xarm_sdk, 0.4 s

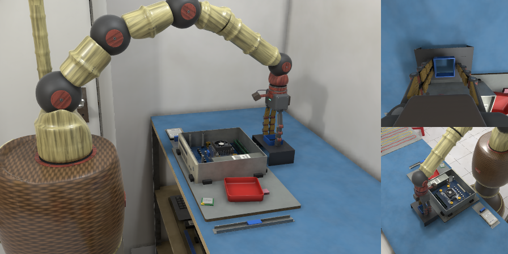R 769 129 75, 0 -1 -100, 4 -100 1, 68. Camera 184 -1145 686, 19 90 -39, 98 -20 1
arm.set_servo_cartesian([768.7, 129.4, 75.2, 179.7, 0.2, 2.5])
arm.set_gripper_position(440)

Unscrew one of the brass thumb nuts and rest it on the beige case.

arm.set_servo_cartesian([765.3, 128.4, 104.1, 180.0, -0.3, 0.5])
arm.set_gripper_position(182)
